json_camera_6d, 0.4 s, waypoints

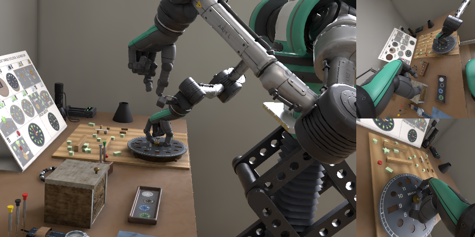R -65 85 1191, -10 96 25, -73 -24 64, 12, tips 18 28 107, 19 66 108, 7 45 63, -10 43 56, -22 42 51. L -49 -65 789, -10 96 26, 59 26 -76, 13, tips 15 -27 125, 15 -67 126, 7 -44 74, -10 -40 66, -22 -39 60. Base. Camera 1206, 10 -96 -26
{"right": {"position": [-0.065, 0.085, 1.191], "rotation": [-0.680, 0.120, -0.723, -0.726, -0.243, 0.643], "gripper": 0.012, "thumb": [0.018, 0.028, 0.107], "index": [0.019, 0.066, 0.108], "middle": [0.007, 0.045, 0.063], "ring": [-0.010, 0.043, 0.056], "little": [-0.022, 0.042, 0.051]}, "left": {"position": [-0.049, -0.065, 0.789], "rotation": [0.803, -0.078, 0.590, 0.588, 0.264, -0.765], "gripper": 0.013, "thumb": [0.015, -0.027, 0.125], "index": [0.015, -0.067, 0.126], "middle": [0.007, -0.044, 0.074], "ring": [-0.010, -0.040, 0.066], "little": [-0.022, -0.039, 0.060]}, "base": [0.000, 0.000, 0.000]}

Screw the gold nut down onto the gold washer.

{"right": {"position": [-0.065, 0.085, 1.192], "rotation": [0.107, 0.263, -0.959, -0.989, -0.072, -0.130], "gripper": 0.017, "thumb": [0.017, 0.024, 0.107], "index": [0.018, 0.069, 0.108], "middle": [0.007, 0.044, 0.067], "ring": [-0.010, 0.042, 0.058], "little": [-0.022, 0.041, 0.052]}, "left": {"position": [-0.049, -0.065, 0.789], "rotation": [0.803, -0.078, 0.591, 0.588, 0.264, -0.765], "gripper": 0.013, "thumb": [0.016, -0.026, 0.124], "index": [0.015, -0.067, 0.126], "middle": [0.007, -0.044, 0.074], "ring": [-0.010, -0.039, 0.066], "little": [-0.021, -0.039, 0.059]}, "base": [0.000, 0.000, 0.000]}
